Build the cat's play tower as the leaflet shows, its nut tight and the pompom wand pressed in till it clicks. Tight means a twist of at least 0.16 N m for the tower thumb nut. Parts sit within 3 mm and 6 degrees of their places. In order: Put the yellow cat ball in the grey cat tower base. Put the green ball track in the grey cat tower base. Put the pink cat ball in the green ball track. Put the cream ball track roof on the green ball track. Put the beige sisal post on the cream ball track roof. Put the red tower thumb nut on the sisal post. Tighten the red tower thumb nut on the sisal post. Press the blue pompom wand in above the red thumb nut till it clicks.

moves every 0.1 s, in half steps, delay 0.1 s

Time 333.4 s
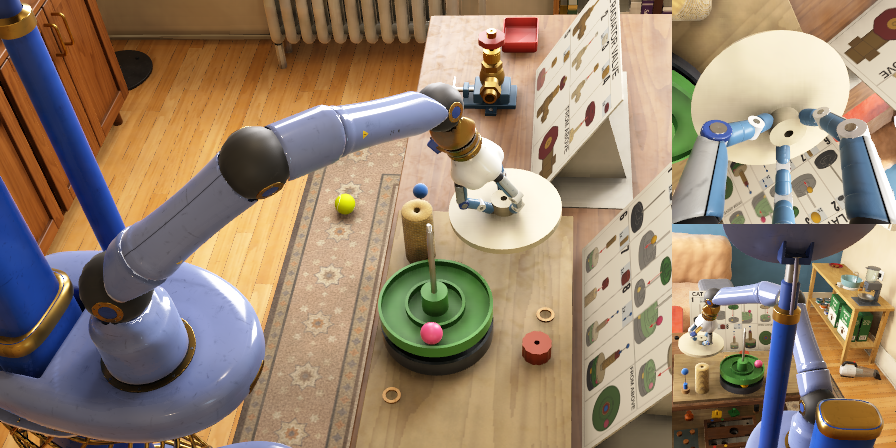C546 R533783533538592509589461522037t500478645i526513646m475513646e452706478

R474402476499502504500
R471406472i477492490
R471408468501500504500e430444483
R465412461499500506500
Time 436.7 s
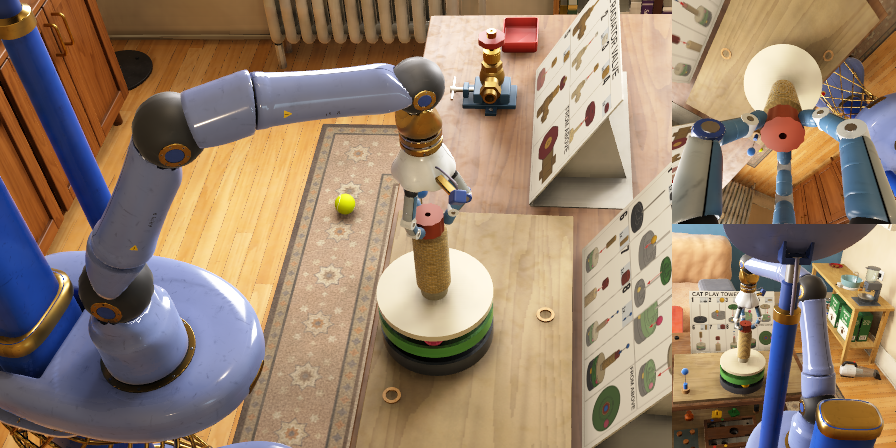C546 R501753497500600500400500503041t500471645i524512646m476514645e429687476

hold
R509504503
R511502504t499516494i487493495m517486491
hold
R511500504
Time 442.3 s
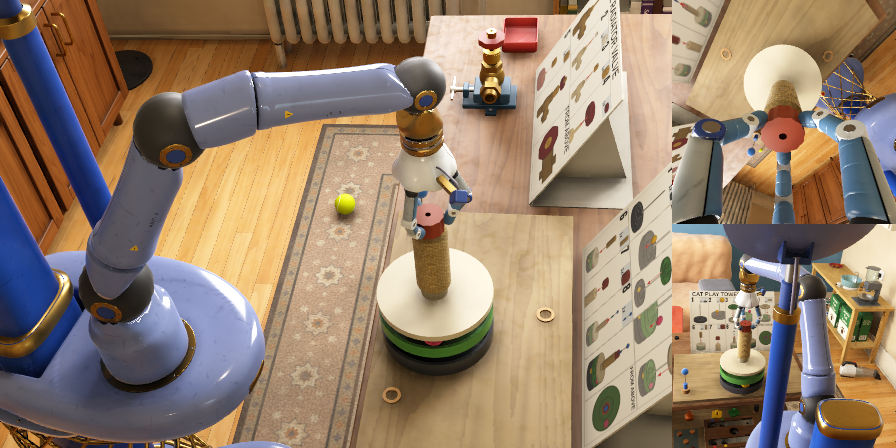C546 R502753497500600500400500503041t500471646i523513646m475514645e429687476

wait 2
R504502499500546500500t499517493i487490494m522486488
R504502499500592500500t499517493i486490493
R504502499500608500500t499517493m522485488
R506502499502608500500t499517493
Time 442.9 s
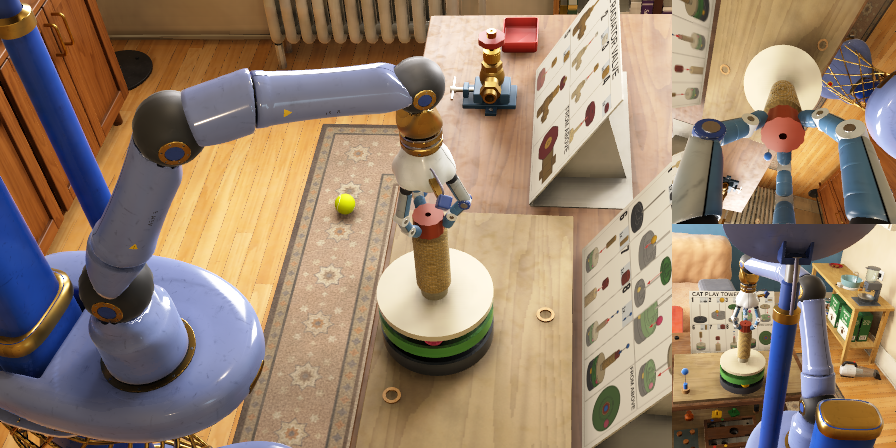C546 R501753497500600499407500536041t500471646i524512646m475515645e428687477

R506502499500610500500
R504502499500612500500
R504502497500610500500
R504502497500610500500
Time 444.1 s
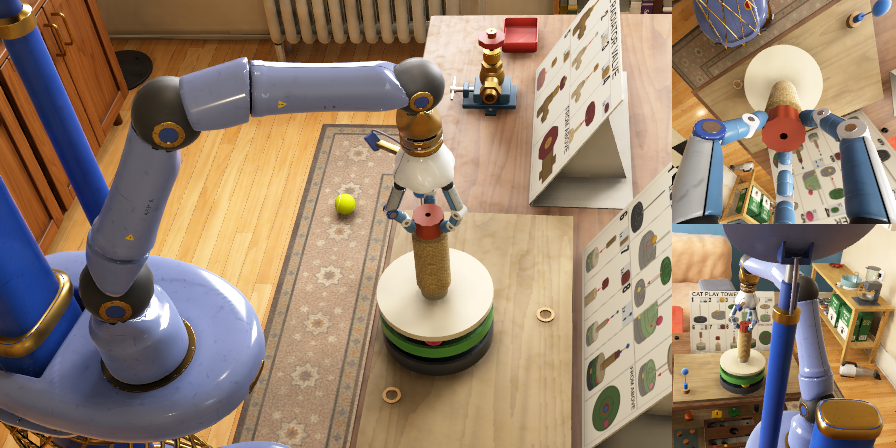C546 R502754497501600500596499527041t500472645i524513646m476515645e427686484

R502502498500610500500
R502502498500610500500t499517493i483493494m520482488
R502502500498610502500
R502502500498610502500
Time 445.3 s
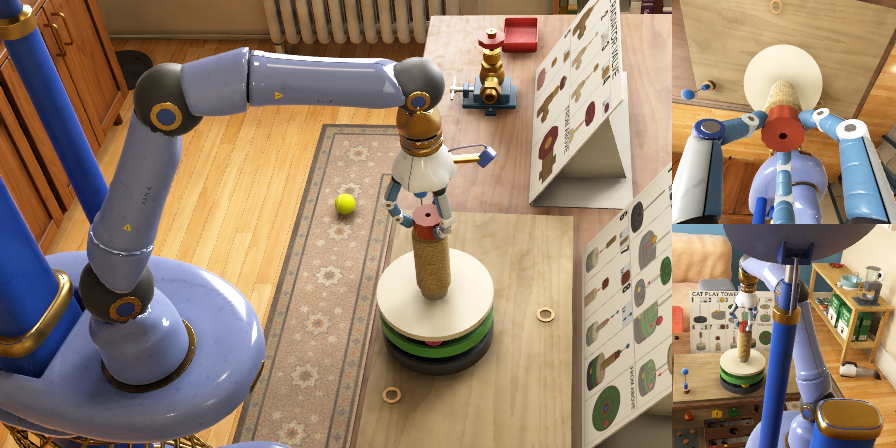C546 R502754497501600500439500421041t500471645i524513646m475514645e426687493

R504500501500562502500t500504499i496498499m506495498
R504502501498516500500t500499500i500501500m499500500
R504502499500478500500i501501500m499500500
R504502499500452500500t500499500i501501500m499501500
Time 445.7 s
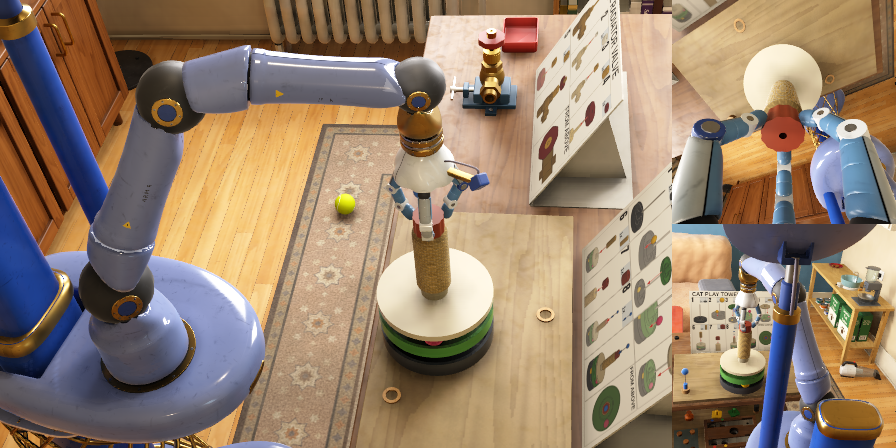C546 R502754497500600499410500457043t500470646i525513646m475515645e427688494

R506502501500424502500t500498500i502501500m498501500
R504502501500402502500
R504502499500392500500m499500500
R504500499500390500500t500501500
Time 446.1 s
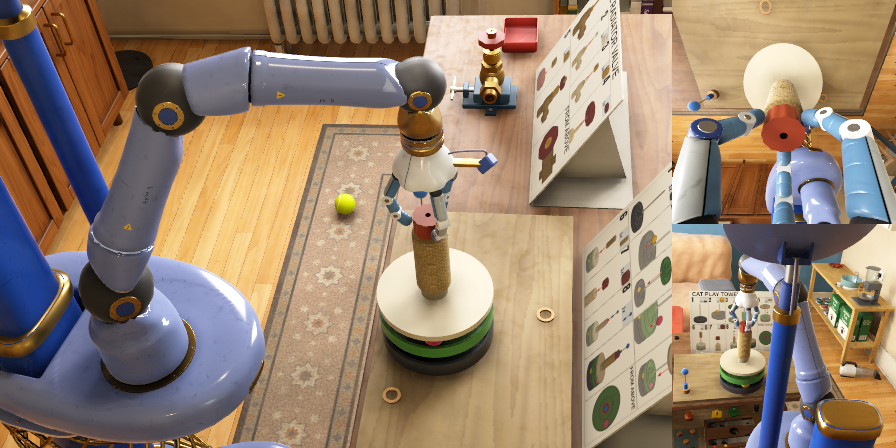C546 R502754497500600499444499417048t500467646i527516647m472516646e427687493

R506500499500390502500t500499500i503502500m499501500
R506502499502390502500t500499500
R504502499502388500500
R504500499500390500500m499501501
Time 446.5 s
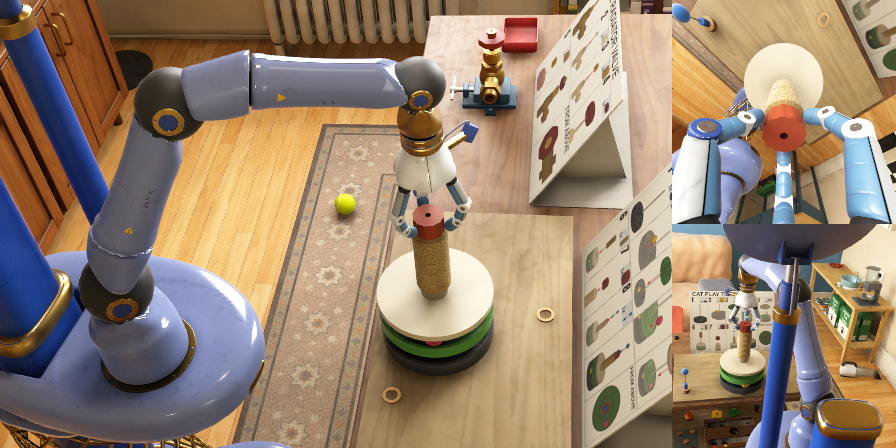C546 R502754497500600499525499403051t500467646i529517647m472516646e427687489

R504500499500392502500t500499501m499501501
R504502499500392502500
R504502499500390500500m499500500
R504502499500390500500
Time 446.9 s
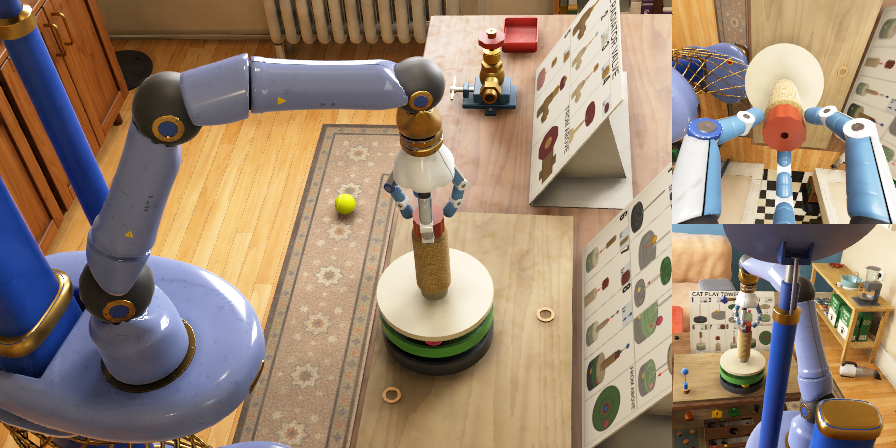C546 R502754497501600499583499444053t500466647i530517647m470517646e427686487

R506502499500390502500
R506502499500392502500
R504502499500390502500
R504502499502390502500
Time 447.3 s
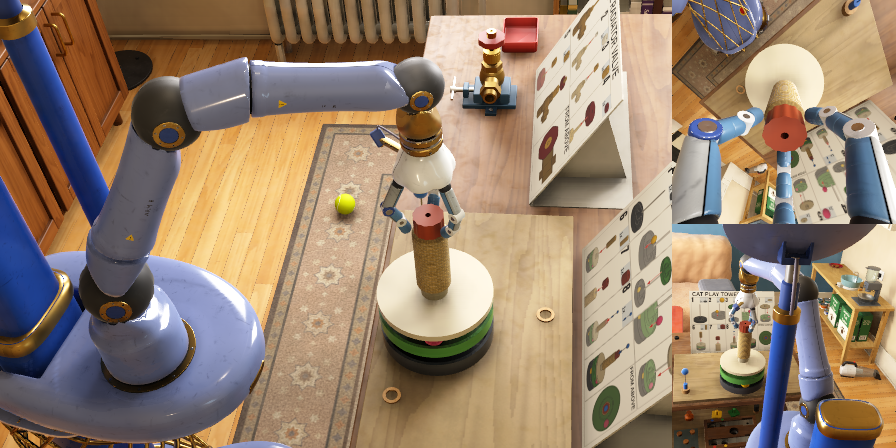C546 R502754497501600499594499534054t500465647i530517647m470517646e427686484

R504502499502390500500
R504502499500388500500e462480500
R504500501500390500500
R504502501500392502500
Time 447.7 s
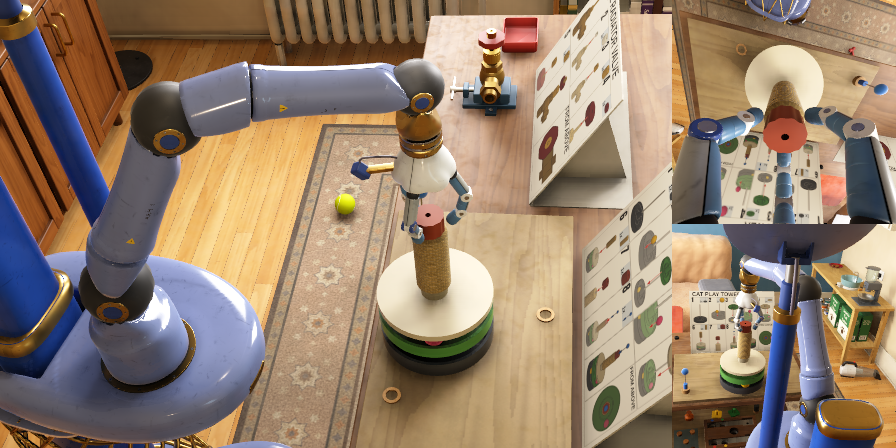C546 R501754497501600500537500593054t500465647i530517647m470517646e427686482

R504502497500390502500
R504502499500388500500
R504500501502388500500
R504500499502390500500
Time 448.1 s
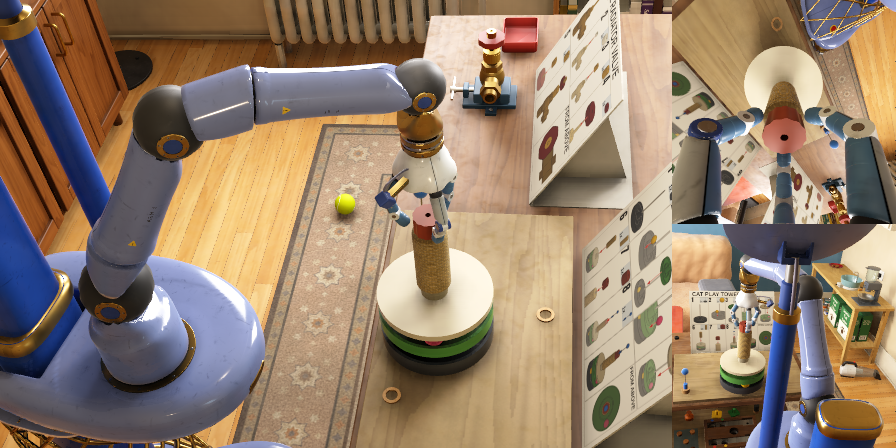C546 R502754497500600500456500590054t500465647i530517647m470517646e428687480

R506502499500390500500
R504502499500394500500t500504500i498499500m502499500
R504502499500416500500t500506500i496498500m504498500
R504502499500442500500t500506500i496498500
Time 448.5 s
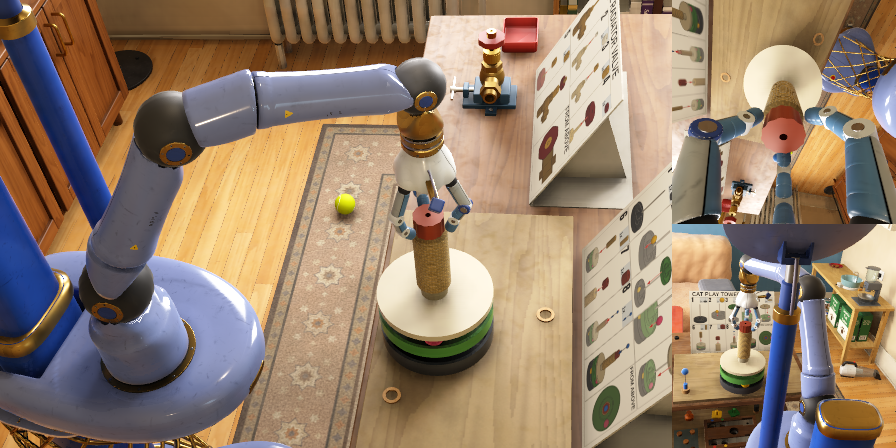C546 R502754497500600500404500529053t500466647i530517647m470517646e429687477

R504500499500468500500t500504500i496498500m504498500
R504500501502488500500t500501499i496498500m504498500
Rt500506498i496497499m505497499
Rt500513495i488493495m513492495
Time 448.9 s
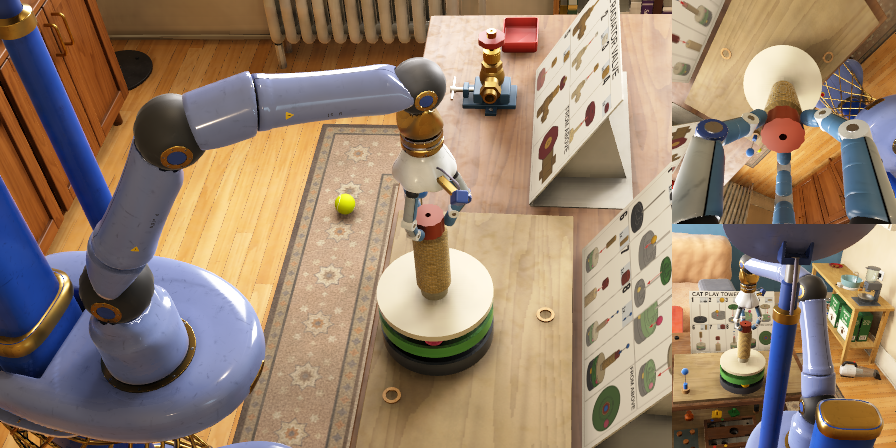C546 R502754497500600500400500501044t500470647i525515647m473516647e429687476

Rt500520492i480489490m521488490
Rt500520492i479488489m522487489
R504500499500508500500
R504500499500546500500m521486489
R504500499500586502500
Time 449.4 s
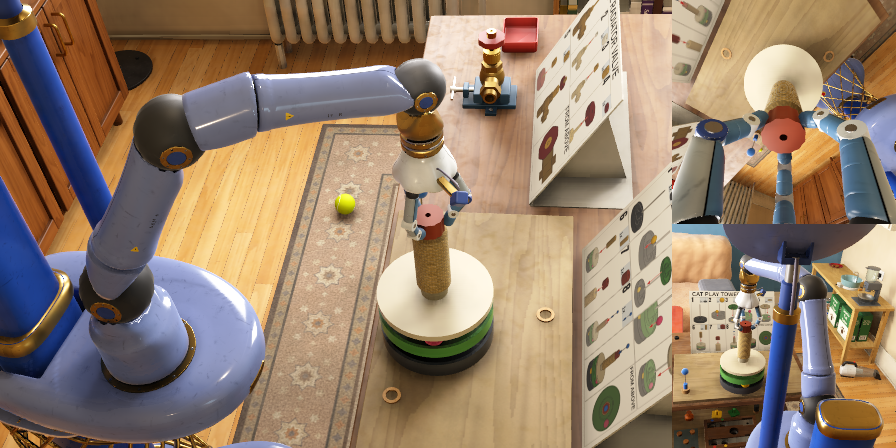C546 R502754497500600500400500504040t500472646i523513646m475516646e429687476

R504500499500606502500
R504500499498610500500
R504500499498610500500
R504500499500610500500
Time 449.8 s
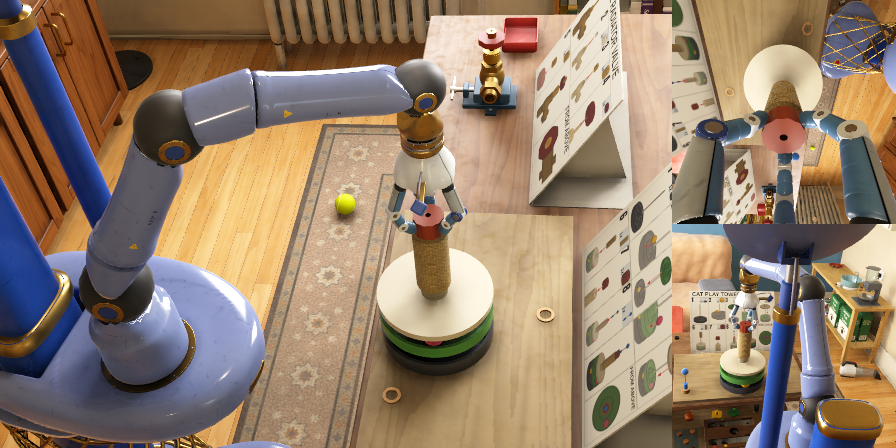C546 R502754497500600500428500569040t500472646i523514646m475516646e428687478

R504500499500610500500
R504500499500610500500m520484489
R504500499500610500500
R504500499500610500500
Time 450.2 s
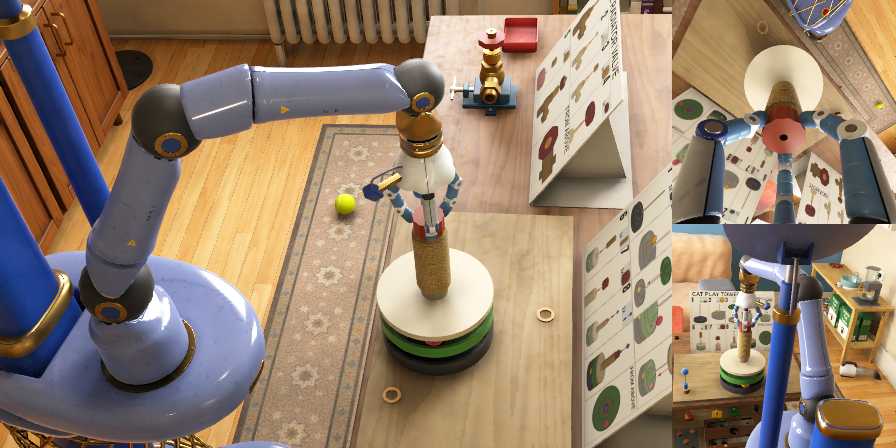C546 R502754497501600500503500600040t500472646i523514646m475516646e428686480

R506500499500612500500
R506500497500612500500
R504500497500610500500
R504500497500610500500
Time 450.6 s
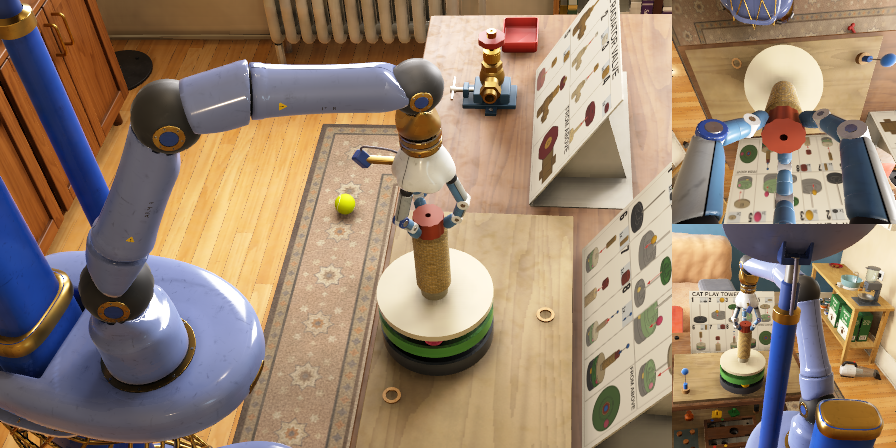C546 R502754498501600500569499572040t500472646i523514646m475515646e427686483

R504500497500610500500
R504500497500610500500
R504500497500610500500
R504500497500612500500
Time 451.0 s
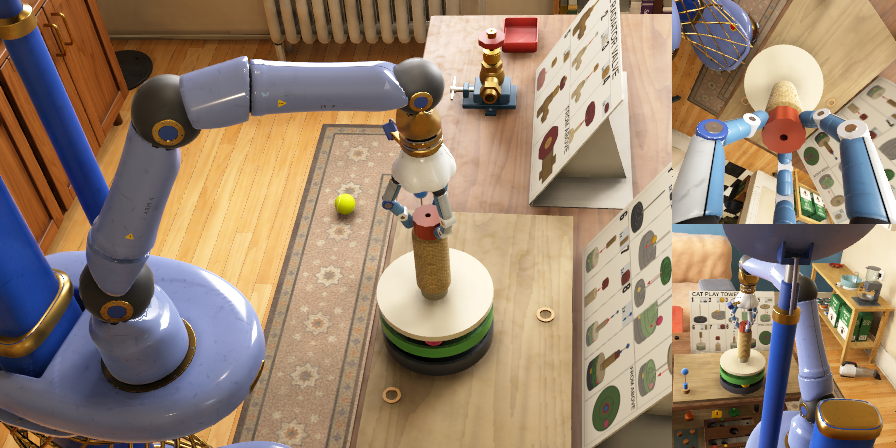C546 R502754498501600500600499498040t500472646i524514646m475515646e427686485

R504500497500610500500e462482518
R504500497498610500500i480489490m519483489
R502500498498608500500
R502500498500610500500
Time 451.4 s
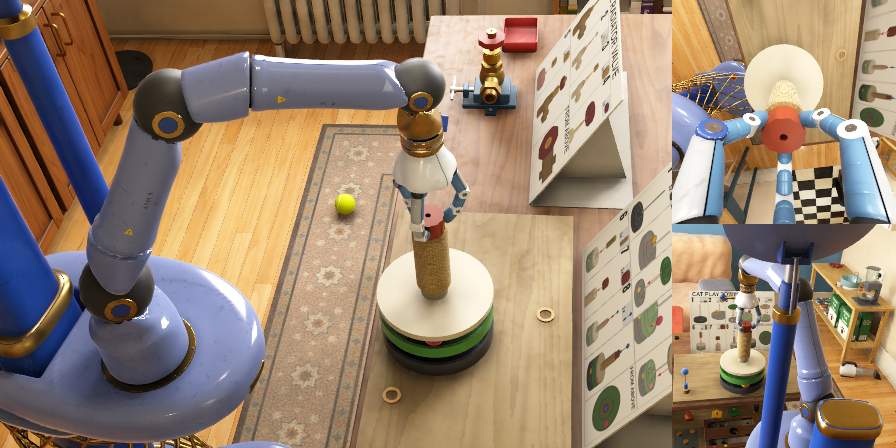C546 R502754498501600499557499418040t500472646i524513646m475515646e427687489

R502500498500612500500
R502500498500610500500
R502500498498610500500
R502500500498612500500
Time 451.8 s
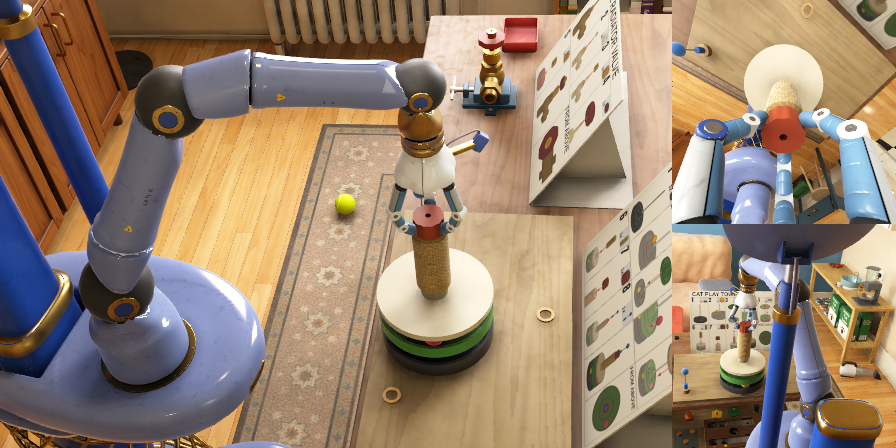C546 R502754497500600500478500403040t500472646i523513646m475515646e427687491

R502500500500612500500
R502500500500602500500t500514494i485492493m515488492
R502500502498562500500t500505498i495497498m505496498
R504498501498516500500t500499500i501500500m499500500
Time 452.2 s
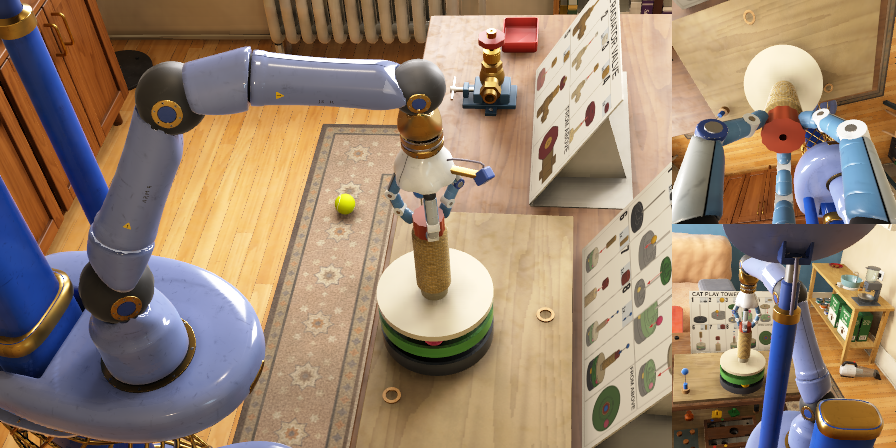C546 R502754497500600500414500450041t500472646i523513646m475515646e427687494

R504500501500478500500t500499500i501501500m499501500
R504500499500452502500t500499500i501501500m499501500
R504500499500424502500t500498500i501501500m498501500
R504502501500400500500t500497500i503501500m497502500
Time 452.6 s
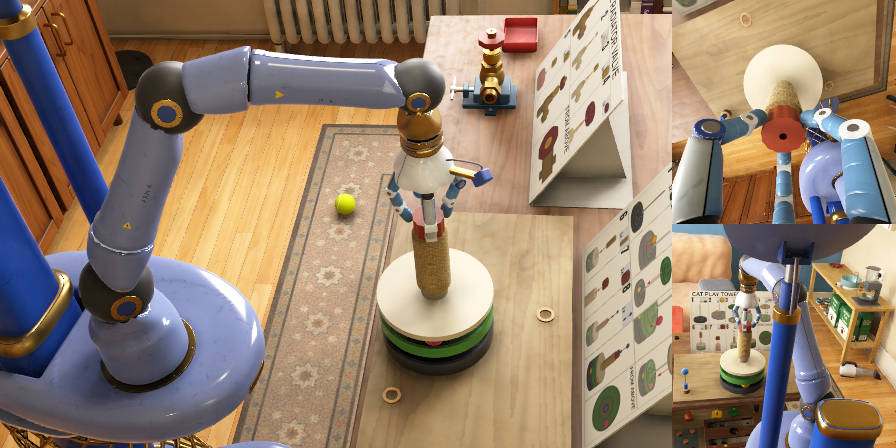C546 R502754497500600499419500442045t500469647i525515646m473516646e427687494

R504502499500392500500i503501500m498501500
R504502499500390502500
R504500499500388502500t500499500i502501500m499500500
R504500499500388500500
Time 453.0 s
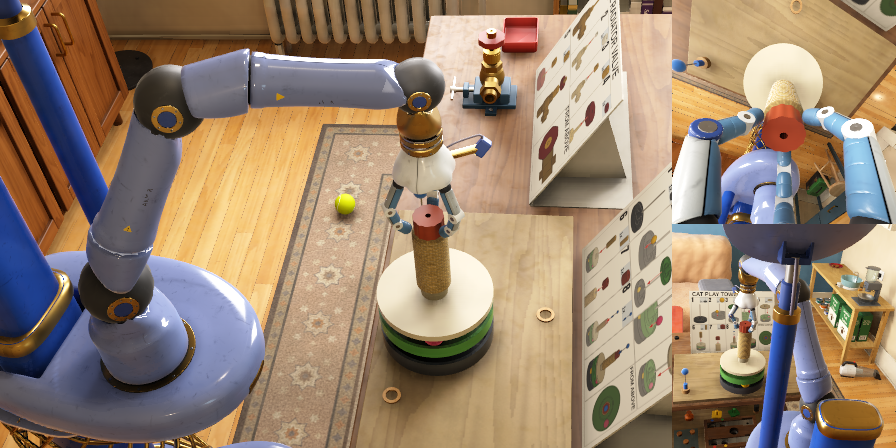C546 R502754497500600499483499401051t500466647i528516646m471517646e427687491

R504502499502390500500
R504502499502390502500
R506502499500390502500
R506500499500392500500
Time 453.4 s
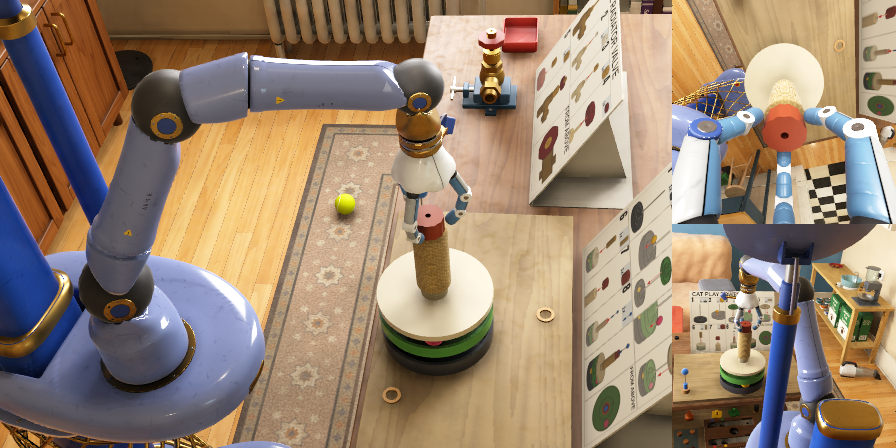C546 R501754497501600500563499422053t500465647i529517646m470517646e427686488

R504502499500392500500i501501501
R504502499500390502500
R504502501500392502500
R506502499500390500500
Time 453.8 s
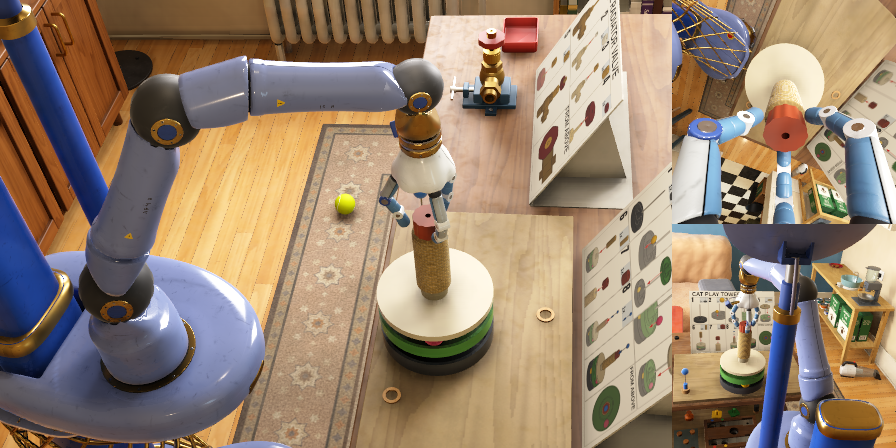C546 R501754497501600499600499493054t500465647i530518647m470517646e427686485

R504500499500388500500
R504500499500388502500e465482497
R504502499500390502500
R504502501502390502500
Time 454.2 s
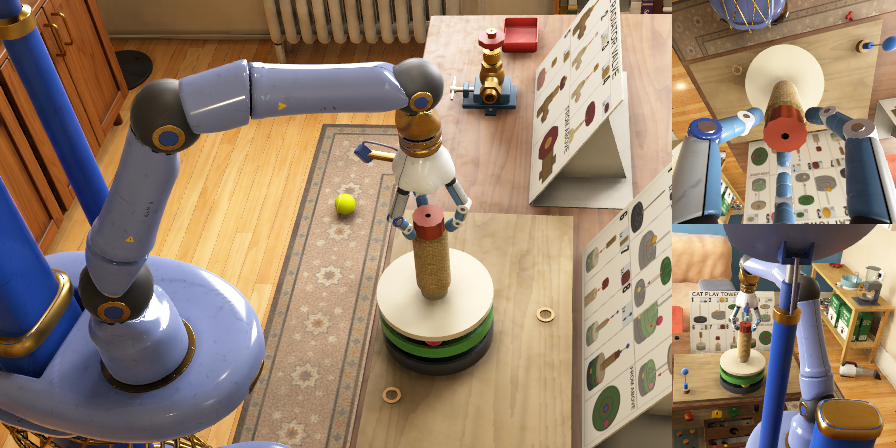C546 R502754497501600499578500562054t500465647i531518647m470517646e427686483

R504502499502390500500
R504502499500390500500
R504502499500392500500
R506502499500390500500
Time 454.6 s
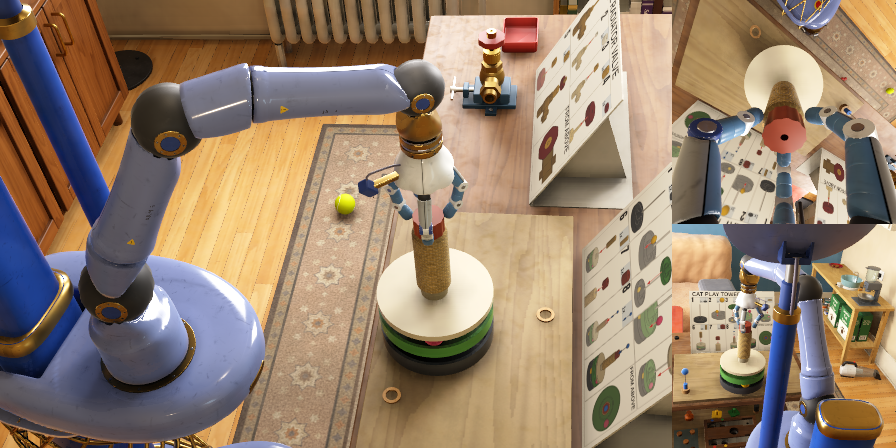C546 R501754497501600500497500600054t500465647i531518647m470517646e428686480

R504500499500390500500
R504500501500388500500
R504502501500390502500
R504502499500394502500t500503500i497498500m502499501
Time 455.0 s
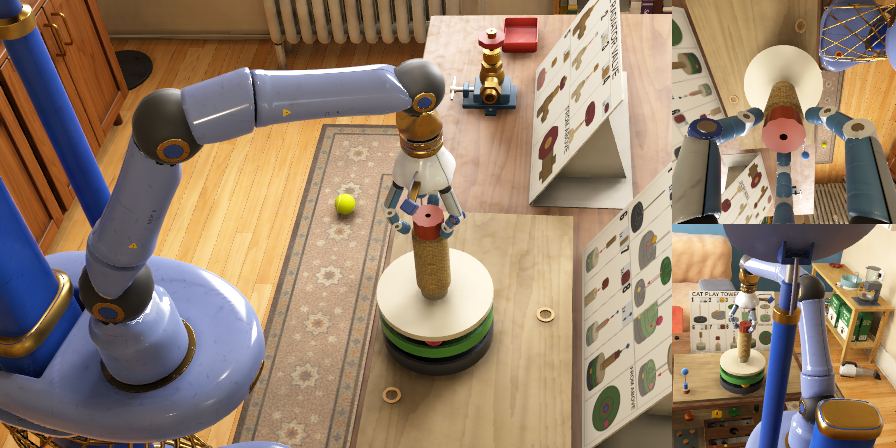C546 R502754497500600500423500564054t500465647i531518647m470517646e428687478

R504502499502414500500t500506500i495497500m504498501
R504500499502440500500i495497500m504498500
R504500499500470500500t500505500i495497500m505497500
R504502501500490500500t500505498i493496497m507496497
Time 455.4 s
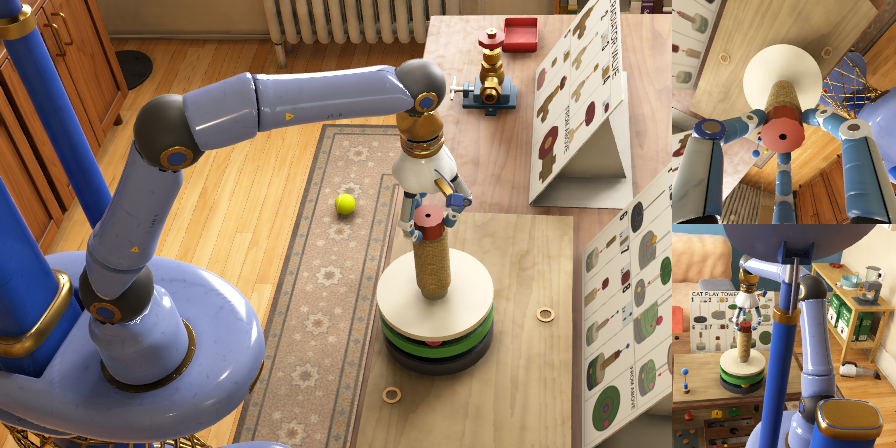C546 R502754497500600500400500505046t500469647i527515647m473516647e429687475

Rt500512495i486492493m516491493
Rt500517493i480489490m521488490
Rt500518493m521487490
Rt500518493i480489490m521487489
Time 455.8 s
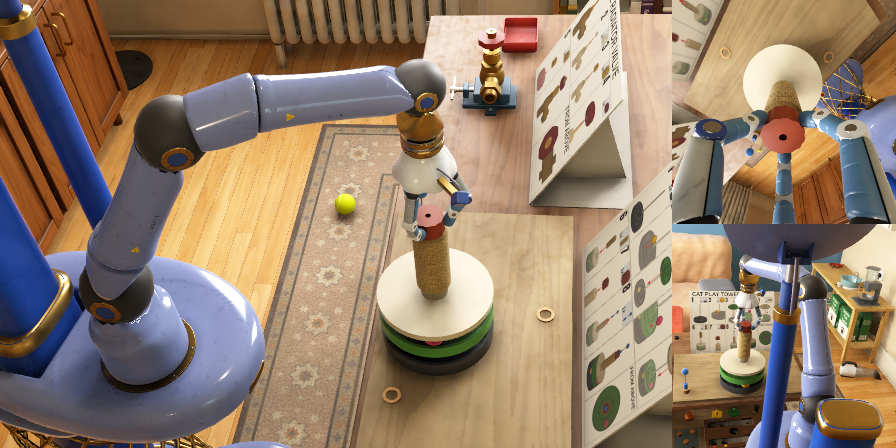C546 R502754497500600500400500501041t500471646i523513646m475515646e429687475

R504500499500506500500m521486489
R504500499500546500500
R504500499500588500500
R504500499500606500500
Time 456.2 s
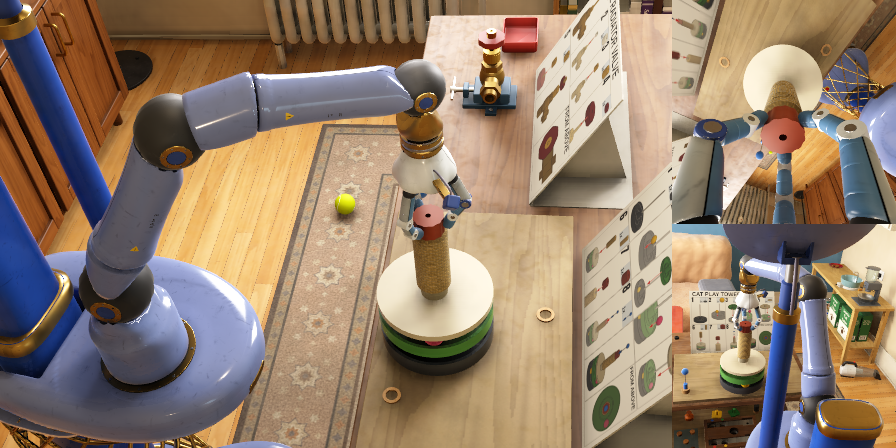C546 R502754497500600500403500524040t500471646i523513646m475515646e429687476

R504500499500610500500
R504500499500612500500
R506500499500612500500
R506500499500610502500
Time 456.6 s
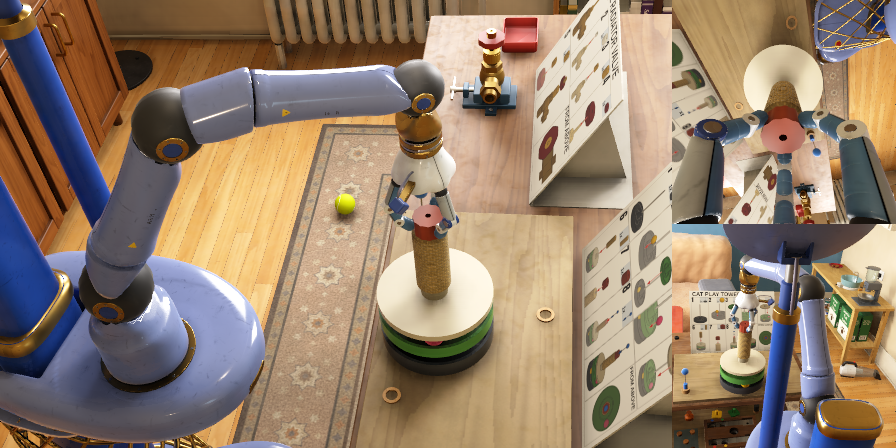C546 R501754497501600500452500588040t500471646i523513646m475515646e428686478

R506500499500610502500
R506500499498610500500m520484489
R504500497498610500500
R504500497500610500500
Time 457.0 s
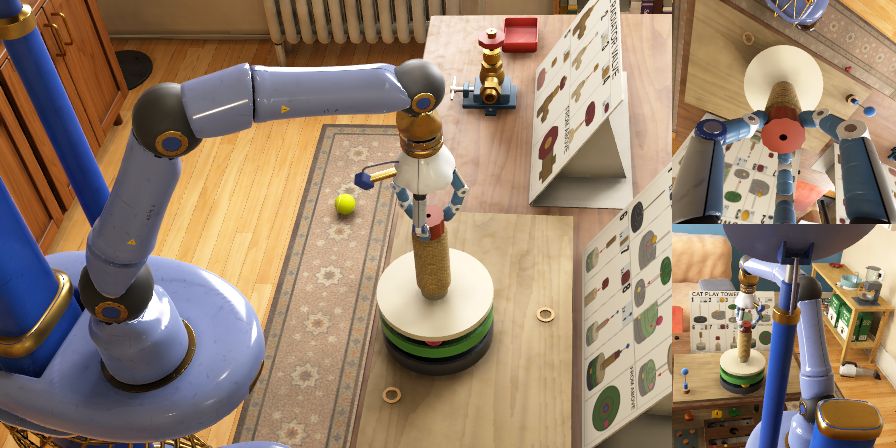C546 R502754498500600500533500594040t500472646i523513646m475515646e428686481

R504500497500610500500e459480521
R504500497500610500500
R504500497500610500500
R503500495498612500500
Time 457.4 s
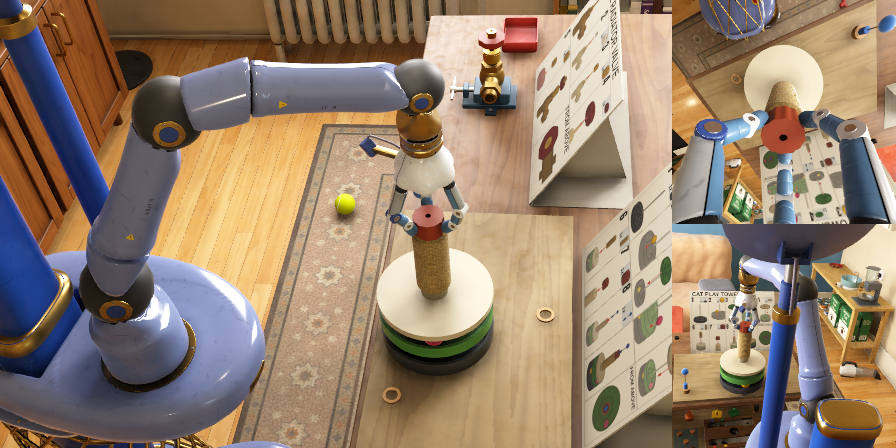C546 R502754498501600500592499539040t500472646i523513646m475515646e427686484

R504500497498610500500
R504500497500610500500
R503500495500610500500
R502500498500608500500i480490490m519483489
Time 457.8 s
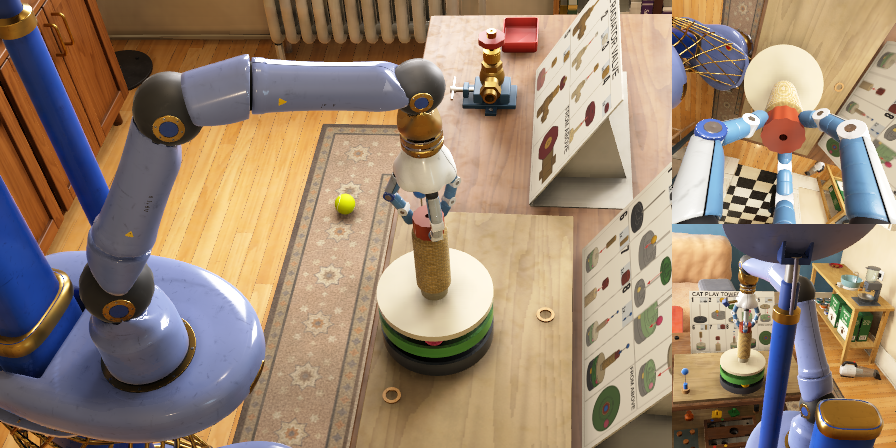C546 R502754498501600500591499457040t500472646i523513646m476515646e427686487

R502500498500610500500
R502500498498610500500
R502500498498610500500
R502500498500612500500
